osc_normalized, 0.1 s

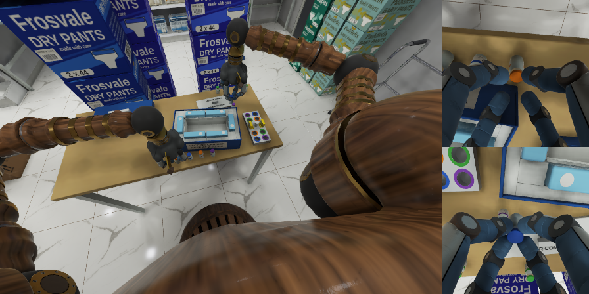R 657 -301 141, 1 1 -100, 82 57 1, 17, tips 0 -18 179, 18 0 180, 0 18 179, -18 -1 180. L 453 62 82, 14 -1 -99, -68 73 -10, 29, tips 0 24 179, 24 0 179, 0 -24 179, -24 0 179. Base. Camera 99 -25 673, 47 -18 -87, -36 -93 0

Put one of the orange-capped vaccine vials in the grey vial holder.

[-0.067, -0.128, 0.008, 0.000, 0.000, 0.000, 0.98, 0.000, 0.000, 0.000, 0.000, 0.000, 0.000, 0.000, 0.000, 0.000, 0.000, 0.000, 0.000, 0.000, 0.000, 0.000, 0.000, 0.000, 0.000, 0.70, 0.000, 0.000, 0.000, 0.000, 0.000, 0.000, 0.000, 0.000, 0.000, 0.000, 0.000, 0.000, 0.000, 0.000, 0.000]
